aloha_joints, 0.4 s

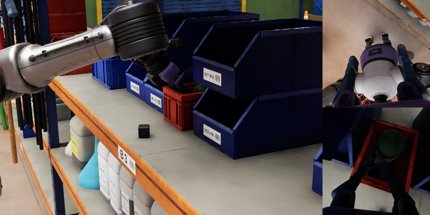R joints -1 108 -3 120 -118 59 86, 483 -512 87, 60 -33 -73, -61 -78 -14, 10. L joints 143 4 -91 83 -38 98 -97, 305 -48 315, 0 0 -100, 0 -100 0, 100. Torso joints 288. Camera -739 -949 405, 89 37 -27, 38 -93 -2
[2.488, 0.068, -1.586, 1.445, -0.662, 1.714, -1.701, 1.00, -0.017, 1.892, -0.050, 2.093, -2.057, 1.025, 1.495, 0.10, 0.288]

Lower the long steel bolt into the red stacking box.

[2.488, 0.068, -1.586, 1.444, -0.662, 1.714, -1.701, 1.00, -0.056, 1.879, -0.035, 2.090, -2.088, 1.017, 1.513, 0.00, 0.288]
